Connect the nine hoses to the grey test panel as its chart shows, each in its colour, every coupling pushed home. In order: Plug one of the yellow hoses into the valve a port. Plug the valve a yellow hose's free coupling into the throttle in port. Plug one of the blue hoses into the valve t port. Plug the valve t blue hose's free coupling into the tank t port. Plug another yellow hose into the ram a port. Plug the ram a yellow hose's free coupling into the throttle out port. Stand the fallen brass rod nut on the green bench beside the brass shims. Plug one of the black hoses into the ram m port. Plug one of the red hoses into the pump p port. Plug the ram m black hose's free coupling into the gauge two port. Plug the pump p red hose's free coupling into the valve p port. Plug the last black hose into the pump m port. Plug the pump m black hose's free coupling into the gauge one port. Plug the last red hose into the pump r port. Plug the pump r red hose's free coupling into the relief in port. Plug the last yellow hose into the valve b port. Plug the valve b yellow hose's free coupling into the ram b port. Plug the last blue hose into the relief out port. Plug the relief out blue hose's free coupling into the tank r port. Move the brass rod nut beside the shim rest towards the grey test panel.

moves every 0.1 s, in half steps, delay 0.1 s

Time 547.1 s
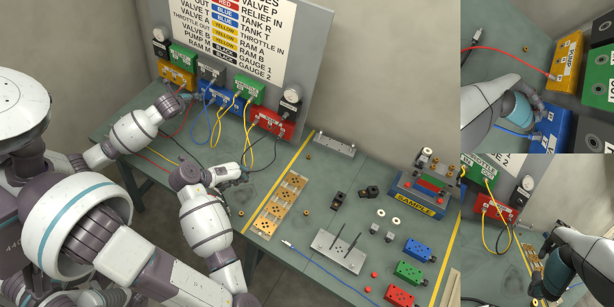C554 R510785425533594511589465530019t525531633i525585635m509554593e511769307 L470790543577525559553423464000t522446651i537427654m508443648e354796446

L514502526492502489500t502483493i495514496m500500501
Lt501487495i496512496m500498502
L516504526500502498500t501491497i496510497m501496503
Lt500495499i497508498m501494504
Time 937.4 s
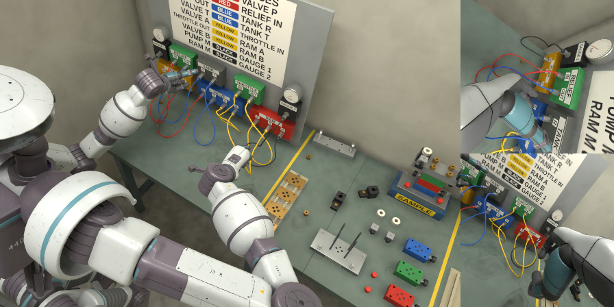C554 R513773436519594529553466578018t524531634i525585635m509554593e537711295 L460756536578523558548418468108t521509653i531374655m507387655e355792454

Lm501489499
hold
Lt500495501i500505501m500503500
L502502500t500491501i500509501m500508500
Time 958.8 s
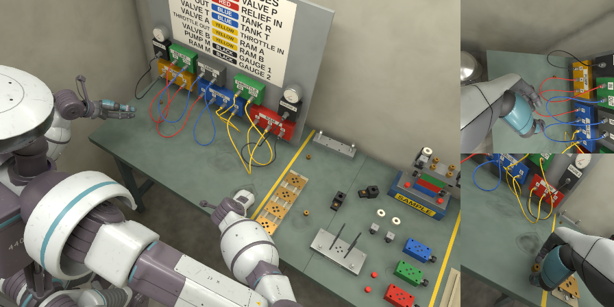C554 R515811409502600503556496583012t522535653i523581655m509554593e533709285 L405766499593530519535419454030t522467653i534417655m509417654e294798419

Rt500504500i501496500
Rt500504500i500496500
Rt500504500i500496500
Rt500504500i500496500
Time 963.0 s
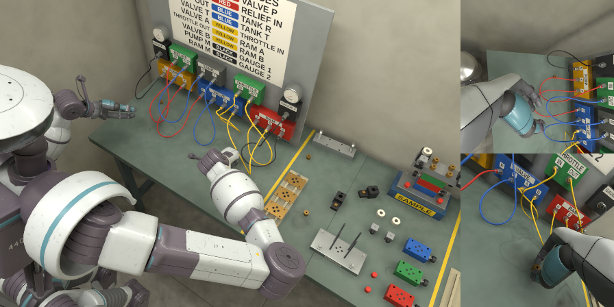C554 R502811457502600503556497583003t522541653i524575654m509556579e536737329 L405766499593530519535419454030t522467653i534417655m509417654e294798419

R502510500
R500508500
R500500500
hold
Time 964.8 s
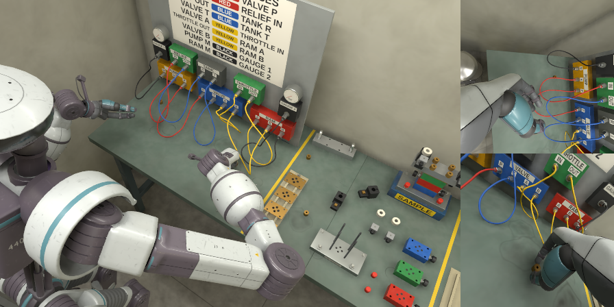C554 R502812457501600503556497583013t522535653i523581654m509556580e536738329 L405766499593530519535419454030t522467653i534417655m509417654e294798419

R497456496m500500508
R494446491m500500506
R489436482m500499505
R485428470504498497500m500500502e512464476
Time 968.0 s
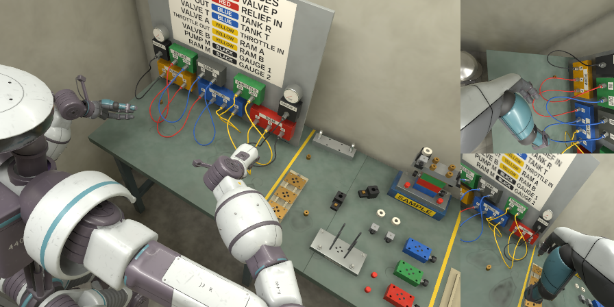C554 R517755422513597519555477580058t521505653i521611655m509554593e532695280 L405766499593530519535419454087t521496654i534388655m509389654e294798419

hold
hold
hold
hold
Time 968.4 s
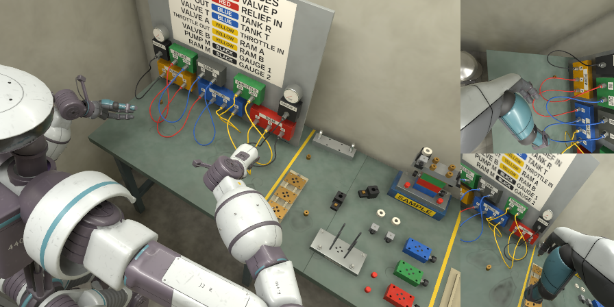C554 R517755422513597519555477580058t521505653i521611655m509554593e532695280 L405766499593530519535419454087t521496654i534388655m509389654e294798419

hold
hold
hold
hold
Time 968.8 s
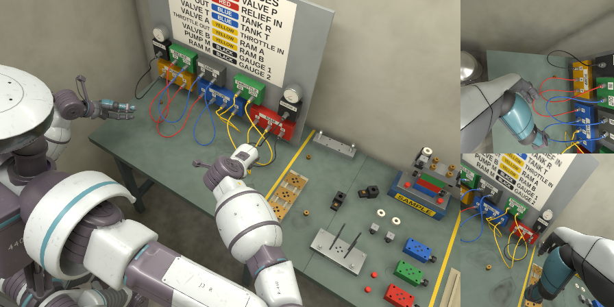C554 R517755422513597519555477580058t521505653i521611655m509554593e532695280 L405766499593530519535419454087t521496654i534388655m509389654e294798419

done
